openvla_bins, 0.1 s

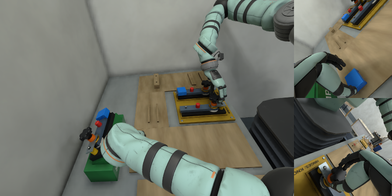R 280 -4 639, 12 79 60, 23 57 -79, 37, tips 12 14 104, 21 63 105, 6 63 105. L -17 178 522, 12 79 60, -3 61 -79, 53, tips 13 -6 104, 20 -72 105, 5 -72 105. Base. Camera 501, -11 -79 -60

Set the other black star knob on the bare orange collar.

128 128 128 128 128 128 141 128 124 128 128 131 128 128 131 128 128 128 128 128 128 128 171 128 128 128 128 128 128 128 128 128 128 128 128
